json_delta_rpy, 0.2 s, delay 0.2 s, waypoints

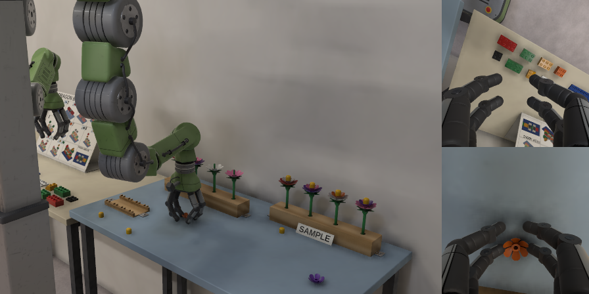R 413 -111 795, 0 0 -100, -19 98 0, 23, tips 18 -20 146, 18 18 145, -18 24 147, -18 -24 147. L 333 441 976, 0 0 -100, -38 93 0, 36, tips 18 26 147, 18 -26 147, -18 -25 147, -18 26 147. Base. Camera -650 -1084 1453, 75 59 -29, 62 -78 1

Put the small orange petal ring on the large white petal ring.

{"right": {"position": {"x": 3.7, "y": 0.1, "z": 35.9}, "rotation": {"roll": 0.0, "pitch": -0.1, "yaw": 0.3}, "thumb": {"thumb_x": 0.0, "thumb_y": 0.3, "thumb_z": -0.1}, "index": {"index_x": 0.0, "index_y": -0.3, "index_z": 0.3}, "middle": {"middle_x": 0.0, "middle_y": -5.7, "middle_z": -1.0}, "ring": {"ring_x": 0.0, "ring_y": 5.5, "ring_z": -1.2}}, "left": {"position": {"x": 0.3, "y": 0.6, "z": -0.3}, "rotation": {"roll": 0.1, "pitch": 0.0, "yaw": -0.5}, "thumb": {"thumb_x": 0.0, "thumb_y": 0.0, "thumb_z": 0.6}, "index": {"index_x": 0.0, "index_y": 0.2, "index_z": 0.1}, "middle": {"middle_x": 0.0, "middle_y": -0.3, "middle_z": 0.1}, "ring": {"ring_x": 0.0, "ring_y": 0.1, "ring_z": 0.1}}, "base": {"forward": 0.4, "left": -0.4, "turn_left": 0.0}}
